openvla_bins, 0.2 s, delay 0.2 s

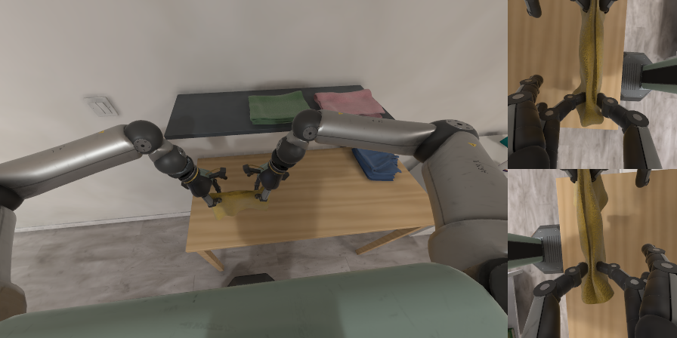R 13 85 621, -37 59 72, -11 -80 59, 8, tips 0 -14 143, 23 78 145, 0 12 146, -23 84 143. L -127 100 609, 37 53 76, 9 80 -60, 7, tips 0 12 143, 23 -78 145, 0 -13 146, -23 -78 145. Base. Head -6 52. Camera 765, 0 -61 -79

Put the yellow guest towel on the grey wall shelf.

129 115 110 128 125 125 0 128 128 128 128 128 128 128 128 128 128 128 128 129 116 110 129 130 131 0 128 128 128 128 128 128 128 128 128 128 128 128 128 128 128 128 128
